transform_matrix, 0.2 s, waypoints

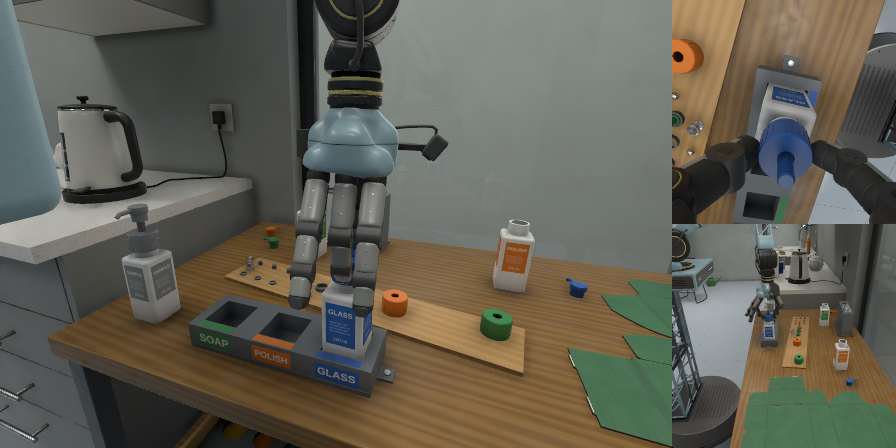R 495 -76 167, -2 2 -100, -99 -15 2, 38, tips 0 -31 176, 30 95 176, 0 30 178, -30 108 170. Base. Camera 130 -193 339, 89 33 -32, 35 -94 0
matrix: 0.154 -0.988 -0.023 0.495 -0.988 -0.154 0.017 -0.076 -0.021 0.020 -1.000 0.167; gripper: 0.038; thumb: 0.000 -0.031 0.176; index: 0.030 0.095 0.176; middle: 0.000 0.030 0.178; ring: -0.030 0.108 0.170
base: 0.000 0.000 0.000

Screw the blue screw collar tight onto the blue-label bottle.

matrix: 0.180 -0.983 -0.023 0.494 -0.983 -0.180 0.017 -0.076 -0.020 0.020 -1.000 0.165; thumb: 0.000 -0.032 0.176; ring: -0.030 0.109 0.169
